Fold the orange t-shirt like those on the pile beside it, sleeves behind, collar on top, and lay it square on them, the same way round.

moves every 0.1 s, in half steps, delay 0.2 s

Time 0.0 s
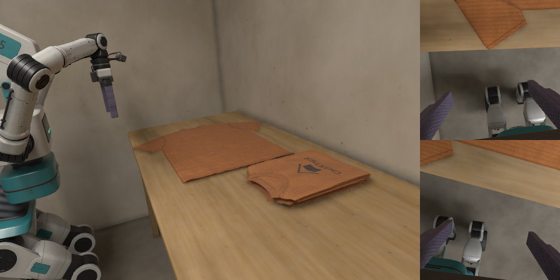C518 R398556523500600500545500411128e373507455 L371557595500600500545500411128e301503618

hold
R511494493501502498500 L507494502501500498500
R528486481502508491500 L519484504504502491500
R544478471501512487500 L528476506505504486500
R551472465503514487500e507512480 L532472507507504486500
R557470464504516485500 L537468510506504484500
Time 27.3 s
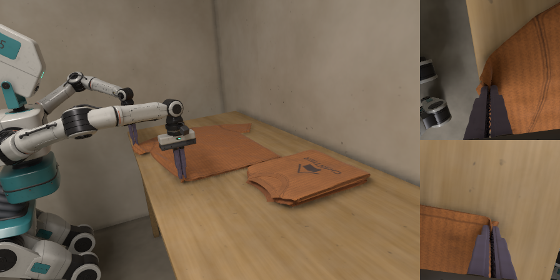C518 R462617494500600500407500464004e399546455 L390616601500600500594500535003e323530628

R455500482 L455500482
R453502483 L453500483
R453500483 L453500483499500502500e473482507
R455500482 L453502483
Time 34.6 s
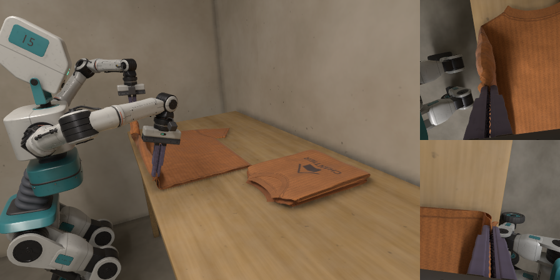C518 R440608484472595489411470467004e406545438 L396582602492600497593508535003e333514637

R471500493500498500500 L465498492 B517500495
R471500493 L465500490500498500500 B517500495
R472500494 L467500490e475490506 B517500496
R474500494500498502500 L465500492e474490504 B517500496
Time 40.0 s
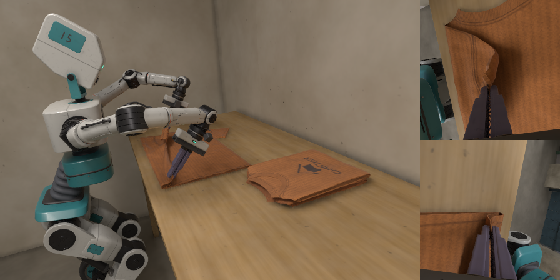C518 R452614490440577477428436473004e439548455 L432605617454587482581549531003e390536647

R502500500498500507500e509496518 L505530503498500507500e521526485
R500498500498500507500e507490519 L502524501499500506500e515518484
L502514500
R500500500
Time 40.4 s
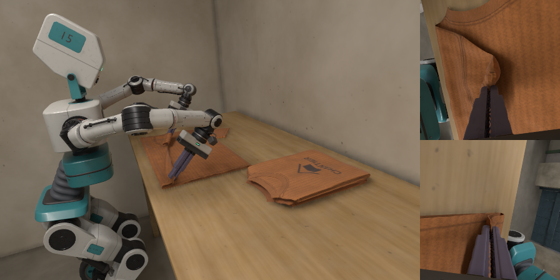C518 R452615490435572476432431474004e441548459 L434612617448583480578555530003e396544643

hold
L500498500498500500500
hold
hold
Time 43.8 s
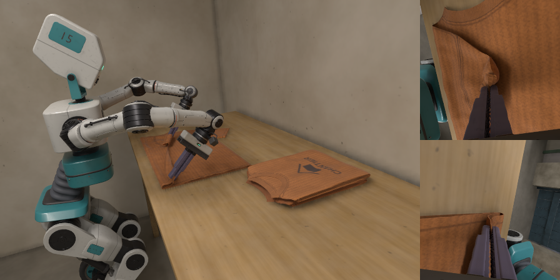C518 R453615490434571476434429475004e442548460 L434614617447582479577557529003e397546642

R486496493 L480500493
L486500495
hold
hold
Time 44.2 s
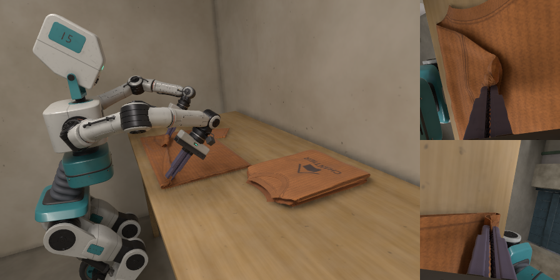C518 R450614489434571474434429475004e440547458 L430614616446582480576558529003e395544645

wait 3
R500498500500500500528 L500500500500500500529
R500498500502500500500 L500500502500502498500
R507500502503500497500 L507500502501502496500
R514500505504500493500 L514498505504500493500
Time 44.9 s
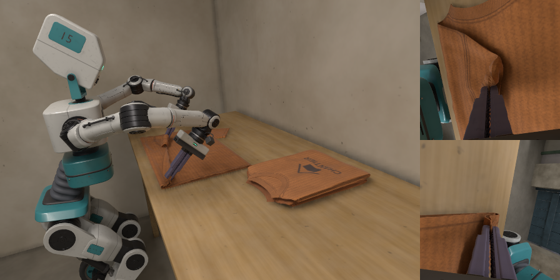C518 R449614489434571474434429475004e440547458 L430614616446582480576558529003e394543645

R518500508505500486500 L520500507505498488500
R521500509506500484500 L523500509505500486500
R525500510506500482500 L525500510506500484500
R531500511507500480500 L530500511506500482500
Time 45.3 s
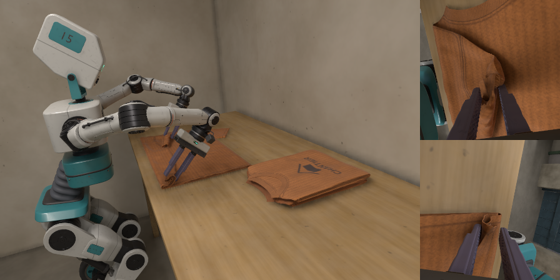C518 R452614490438575477430434473032e439546457 L432614617451585482580552530032e394542646

R532500513509500477500 L532500513507500480500
R534500512508500475500 L534500512507500478500
R536500512510500475500 L536498512509500477500
R536498514510500475500 L536498514509500477500e490476500
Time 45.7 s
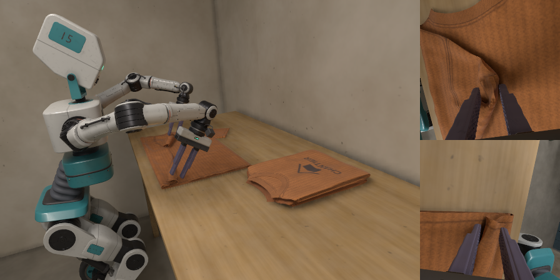C518 R458614492450585481421447470032e438545454 L438614619462592486586540532032e392539646

R536490514510500475500 L536490514509500477500
R534478514508500475500 L536478514507500478500
R532466513509500477500 L534464512507500480500
R531456511509500477500e483480488 L531456511508500482500
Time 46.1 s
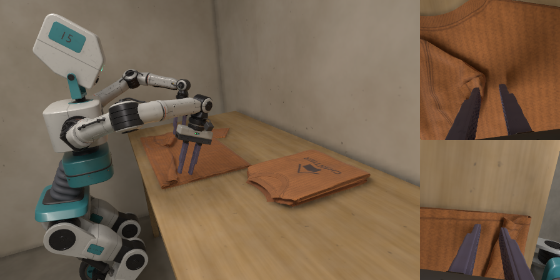C518 R466613495467594488412465466032e435544451 L446613622479597492591523534032e389534647

R527452510507500480500 L527450510506500482500
R525450508506500484500 L523450511504500485500
R520456507505500486500 L520456507505500488500
R516466506503500489500 L516464506504500491500
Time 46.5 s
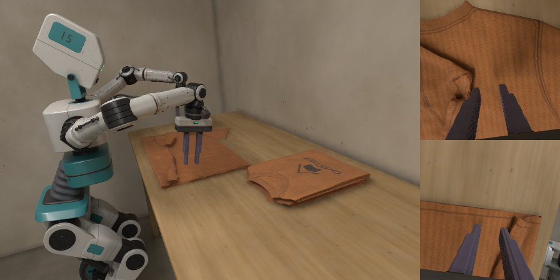C518 R473604498484598494408482465032e431540448 L453604625493600497593508535032e386529647

R509480504 L509480504
L502494501501500498500
R500500500500500500500
hold
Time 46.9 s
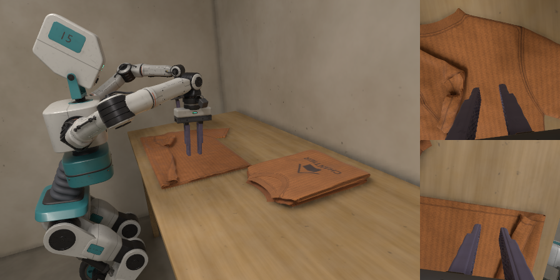C518 R476596499491600497407491465032e430538448 L457596626500600500594500535032e384526646

hold
R483504496501500498475 L484504494498500500474
R467508492501500496500 L470508485
R458510489502500493500 L460510481500500500500
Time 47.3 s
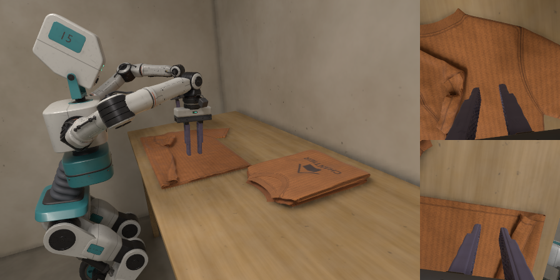C518 R476596499491600497407491465032e430538448 L457597626500600501594500535032e384525646

R456514490503500495500 L458512479e474482510
R453516491503500495500 L456514480e474482510
R452518489503500495500 L456516478
R450518489503500495500 L454518478
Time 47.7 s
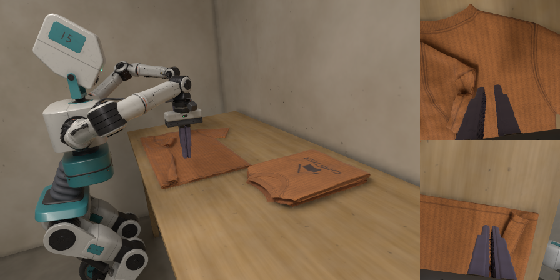C518 R468599497496600498407495464004e425543440 L449599622500600500594500535005e379523649

R450520489501500496500 L453520476498498500500
R448522488 L453520474
R445522486 L450522473
R448524488 L455524474
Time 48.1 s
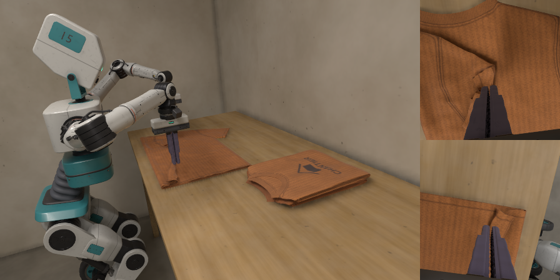C518 R458602495500600500407500464004e418549432 L440602618500600500594500535002e374520653

R456528490 L460528479e492492500
R471532493 L471532484
R485536496 L481534490
R494540499 L489540497
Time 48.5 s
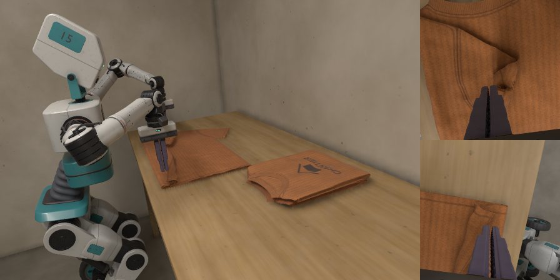C518 R447607493501600500407501464004e412557427 L430607613501600500593499536002e370519654

R498540500 L493540498
R500526498 L498526499
hold
R498500500502500500497
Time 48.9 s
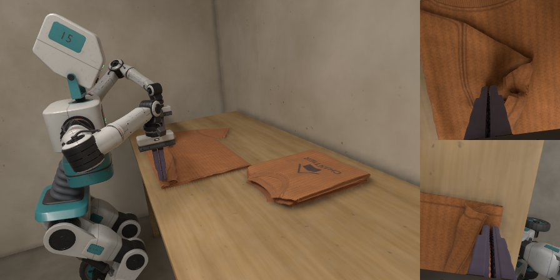C518 R444617492500600500407500464004e411560426 L426616611500600500593500536002e372520655

hold
hold
R502500500500500500509
hold
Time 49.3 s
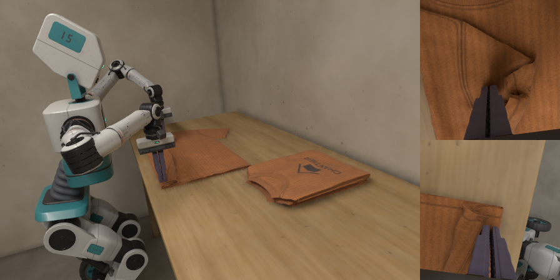C518 R444618492500600501407500464004e410561425 L426618611500600500593500536002e372521655

R500500500
hold
hold
hold
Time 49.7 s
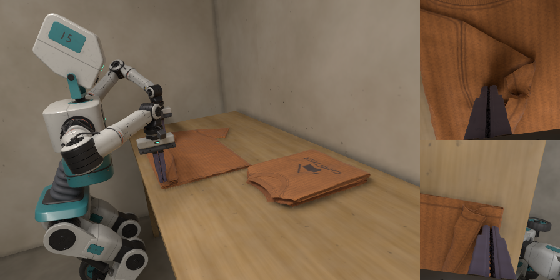C518 R444618492500600501407500464003e410561425 L426617611500600500593500536002e372521655

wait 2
R507500502 L509500504
R514502507 L516502508
R518502508498500500500 L521502509
R520500507 L523500509
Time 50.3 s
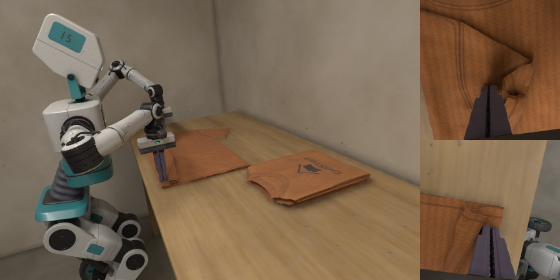C518 R445618492500600501407501464003e410561425 L427617611500600500593500536002e372521655

R520500507 L525500510
R521500509e513480511 L525502510
R521500509 L525502510502502501500
R523500509 L528500512
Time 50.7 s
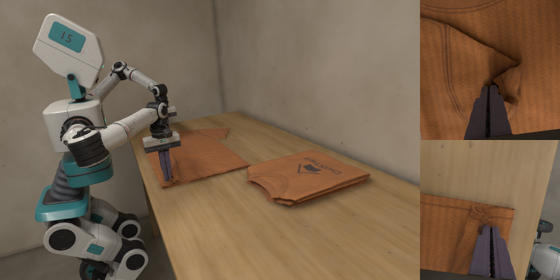C518 R449618494500600500407500464003e414557428 L432618614500600499593500536002e375523654

R522502507 L530500511
R523500509 L528500512e511504493
R523500511 L528500512e510504491
R523500509 L530500513
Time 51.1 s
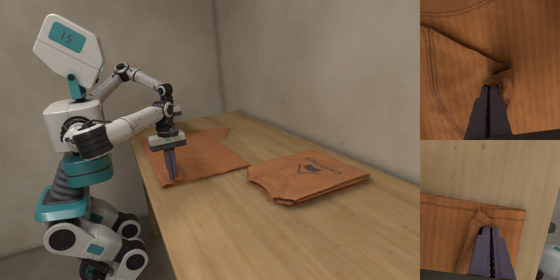C518 R453618495500600500407500464003e417554430 L438618616499600500594501535002e378525653

R525500508 L528500514
R525500508 L528500512
R523500509 L528502512
R523500509 L528500512
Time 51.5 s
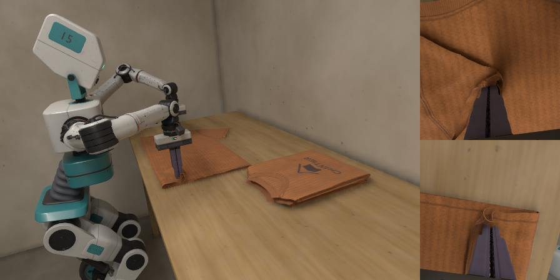C518 R459618498500600500407500464003e420551433 L444618619499600500594501535002e381527651

R521500509 L526500512
R520500507 L526500512
R520498507 L525498510
R518498508 L523500511
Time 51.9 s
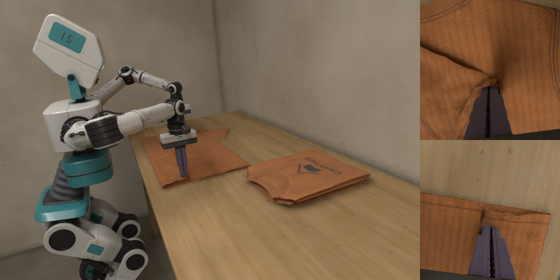C518 R464618500500600500407500464003e423549436 L450618621499600500594501535002e384530650

R518500506 L521500511
R516500506 L519500510
R511500503 L512500505
hold
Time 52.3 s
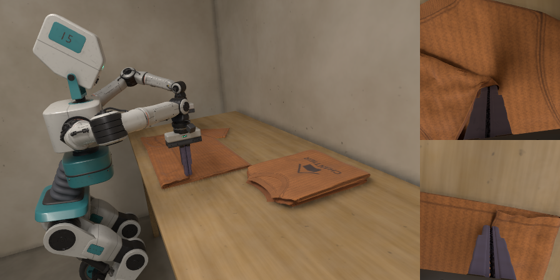C518 R468618501500600500407500464003e426548439 L455618624499600500594501535002e387532649

hold
hold
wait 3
R500484500 L500484498500500498500
R500468500500502500500 L500470498
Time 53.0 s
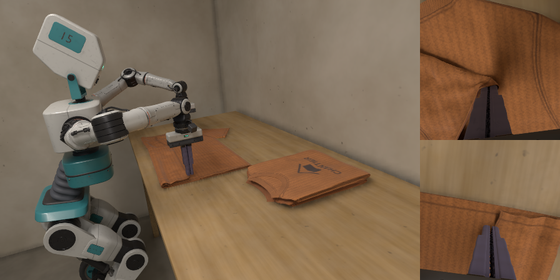C518 R469618501500600500407500464003e427548440 L456618624499600500594500535002e387533648

R502460500 L498462499
R502460500500500500540 L500460500500498500540e492480494
R504458499500500500540 L504456499500498500540e493478489
R508458500500500500540 L504458499500500500540
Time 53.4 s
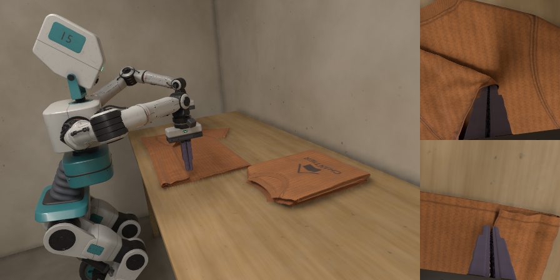C518 R469612501500600500406500465003e426546440 L456612624500600500594500535002e386531648

R511462502500500502540 L506462501500502500540
R511468502500500500540 L506468501500500500540
R506480501500500500520 L504480499500500500525
hold
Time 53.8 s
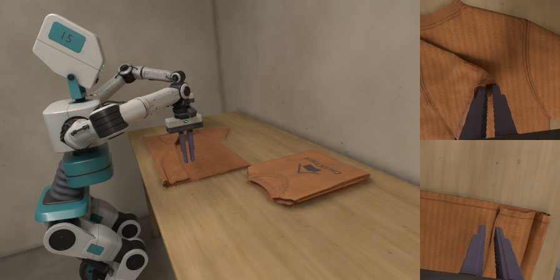C518 R471603501500600500406500465026e426543441 L457603624500600500594500535021e385527646

R500500500
hold
hold
hold
hold
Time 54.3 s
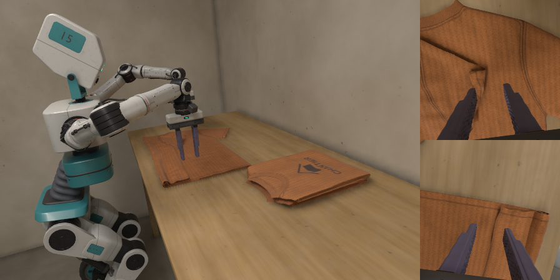C518 R471601501500600500406500465046e427542442 L457601624500600500594500535046e385527646

hold
hold
hold
hold
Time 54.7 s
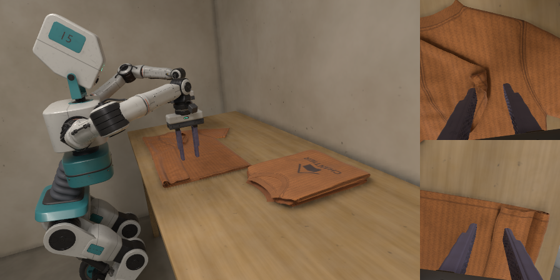C518 R471601501500600500406500465046e427542442 L457601624500600500594500535046e385527646

hold
hold
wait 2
R490504509 L481502498
R479508515 L460504497
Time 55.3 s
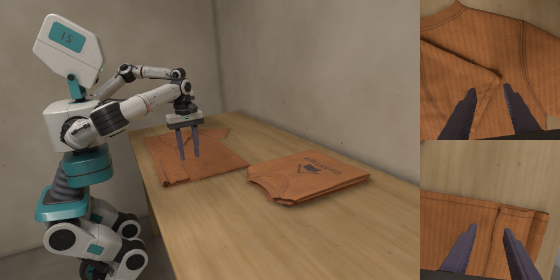C518 R471601501500600500406500465046e427542442 L457601624500600500594500535046e385527646

R472510521 L450504496
R470512522 L448508496
R470514522 L446512497
R471516524500498500500 L444514497e464486521
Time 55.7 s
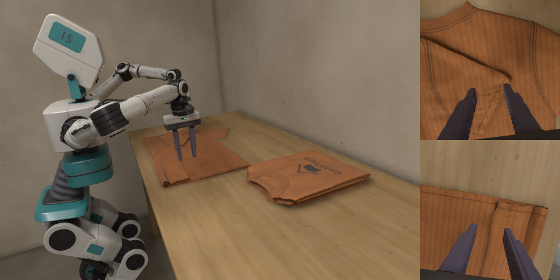C518 R468602504500600500406500465046e427543442 L450602623501600500594499535046e380524650

R469518524 L443516495
R469518524 L443516493
R469518524 L441518496
R467520524 L442520498e471514534
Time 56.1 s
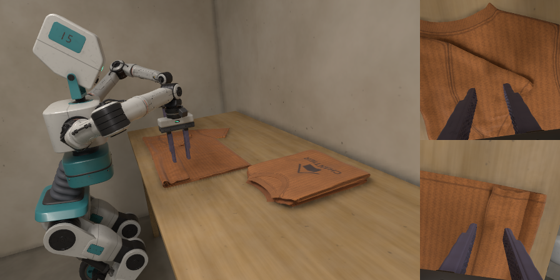C518 R461606509500600500407500464046e427543442 L438605622501600500594499535046e372521655

R467522524 L443520495e471518534
R469522524 L444524497e471510525
R477524516 L452524495
R485526508 L462528497
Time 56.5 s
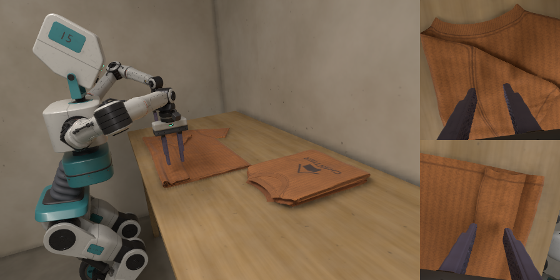C518 R454610515500600500407500464046e429542444 L426609621501600500593499535046e364523662

R493532504 L477538497e499520515
R498530500 L489540498e510532516
R500520500 L496526499e509524510
hold
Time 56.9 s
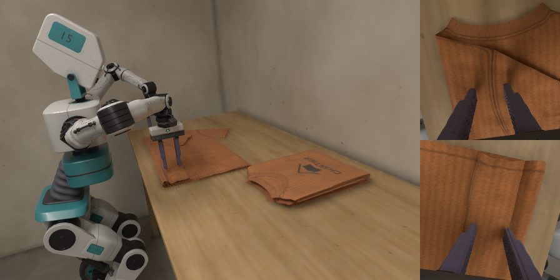C518 R450616517500600500407500464046e430543445 L417615621501600500594499535046e361525665

hold
hold
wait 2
R500502500 L500502500
L500504500
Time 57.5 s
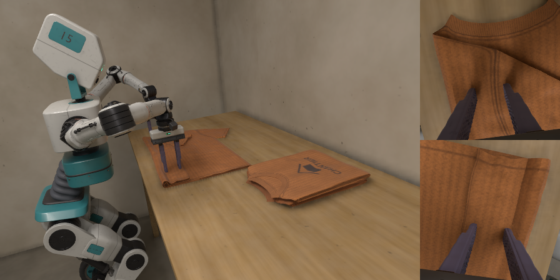C518 R450619517500600500407500464046e430544445 L417619621500600500594499535046e362528667

R500502500 L500504500
R500502500 L500504500
hold
L500502500
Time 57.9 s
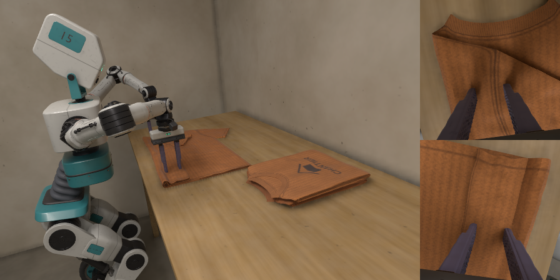C518 R450619517500600500407500464046e431544445 L417619621501600500594499535046e362528667

R500502500 L500504500
R498502499 L496504499
R493502498 L491502496
R493500498 L488502495
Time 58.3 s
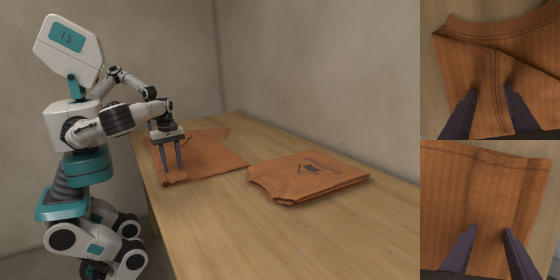C518 R450619517500600500407500464046e431544445 L417620621501600500593499535046e362529667

R493500498 L488502495
R491502498 L487502497
R491502496 L486502495
R493500496 L486502495500500502500
